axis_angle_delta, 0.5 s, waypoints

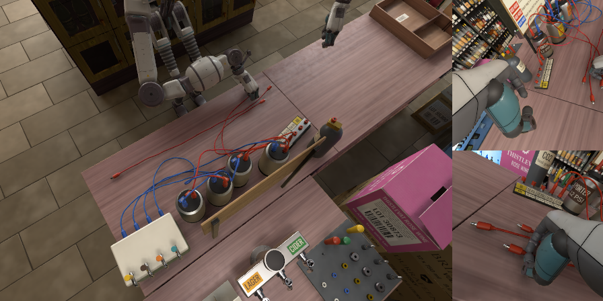R 627 93 1, 8 15 -99, 100 -4 7, 0, tips 24 45 134, 27 66 136, 9 54 93. L 738 385 323, 0 0 -100, -75 66 0, 11, tips 24 -36 133, 26 -80 135, 9 -55 93. Base. Camera 1218 -566 1184, -31 27 -91, 58 81 4

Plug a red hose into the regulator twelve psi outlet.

right position: 0.0 -0.2 2.6; rotation: -0.99 0.15 0.04 0.2; gripper: 0.0; thumb: 0.3 2.0 -1.1; index: 0.4 -1.9 -1.3; middle: 0.0 0.0 -0.3
left gripper: 1.1; thumb: 0.0 0.0 0.0; index: 0.0 0.0 0.0; middle: -0.1 0.0 -0.1
